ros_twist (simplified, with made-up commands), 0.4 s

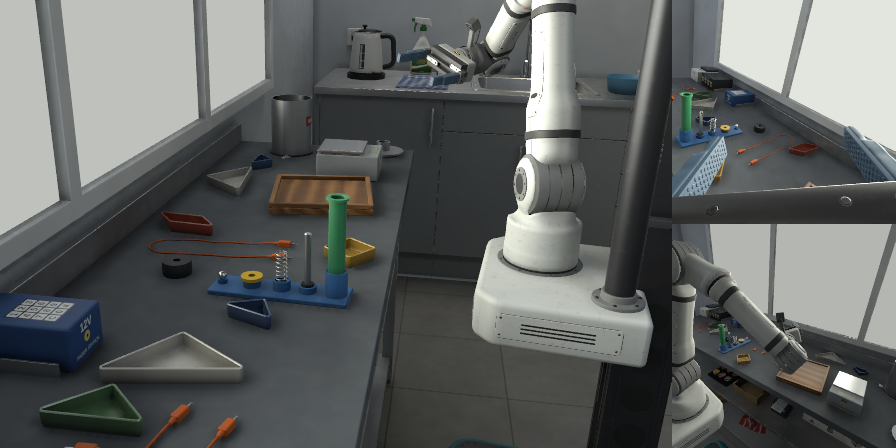R 365 -214 338, 64 76 -7, 74 -60 31, 110. Base. Camera 95 1360 546, 26 -90 -34, -96 -28 2

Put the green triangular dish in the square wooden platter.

twist: {linear: {x: -0.003, y: -0.003, z: 0.002}, angular: {x: 0.00, y: 0.00, z: 0.00}}
gripper: {position: 0.110}
cmd_vel: {linear: {x: 0.009, y: -0.003}, angular: {z: 0.106}}
